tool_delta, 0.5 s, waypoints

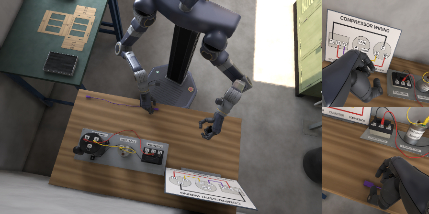R 22 1338 445, 45 88 -10, -21 0 -98, 13, tips 18 28 107, 18 67 108, 6 43 74, -10 41 66, -22 39 60. L 251 1097 243, -75 64 -16, -22 -1 98, 9, tips 17 -29 106, 18 -64 107, 7 -43 74, -10 -40 66, -21 -39 59. Base. Camera 1360, 5 95 32, 100 -5 0

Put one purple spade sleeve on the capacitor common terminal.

R499499515502500499500t500500500i500500500m500500499r500500500l500500500 L500500500500500500501t500500500i500500500m500500500r500500500l501500500 B500500500
